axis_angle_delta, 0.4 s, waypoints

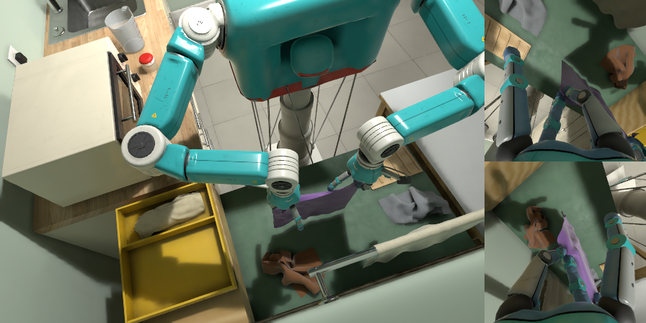R 419 -188 1017, 0 1 -100, -26 96 1, 0, tips 0 -7 125, 76 0 122, 0 4 127, -75 0 122. L 420 22 1014, 3 -1 -100, 100 -8 3, 0, tips 0 6 125, 83 0 119, 0 -7 128, -76 0 122. Base. Camera 670 -264 1773, -48 0 -88, 25 96 -14

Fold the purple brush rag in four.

right position: -0.3 0.0 -1.0; rotation: -0.88 0.39 0.26 0.2; thumb: 0.0 2.1 -1.3; index: 0.0 0.0 0.0; middle: 0.0 -3.2 -2.1; ring: 0.0 0.0 0.0
left position: -0.3 0.0 -1.0; rotation: 0.74 -0.07 0.67 0.3; thumb: 0.0 -2.4 -1.6; index: 0.2 0.0 -0.2; middle: 0.0 3.7 -2.5; ring: 0.0 0.0 0.0
